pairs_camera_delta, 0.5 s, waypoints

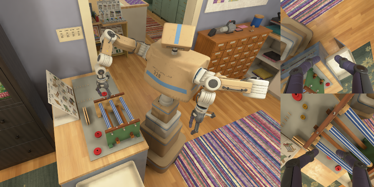R -264 18 1217, -4 73 68, 91 31 -29, 42, tips 0 -29 146, 0 29 147. L 295 204 956, -14 80 58, -6 58 -81, 34, tips 0 26 146, 0 -25 147. Base. Camera 1116, 3 -73 -69

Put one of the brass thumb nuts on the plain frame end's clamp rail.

R: position x=+2 y=+0 z=-1 rotation rx=+0.0 ry=-0.1 rz=+0.0 grip=-1 thumb thumb_x=+0 thumb_y=+0 thumb_z=+0 index index_x=+0 index_y=+0 index_z=+0 | L: position x=+2 y=+1 z=+0 rotation rx=+0.0 ry=-0.2 rz=+0.1 index index_x=+0 index_y=+0 index_z=+0 | base forward=-16 left=-43 turn_left=-6.6
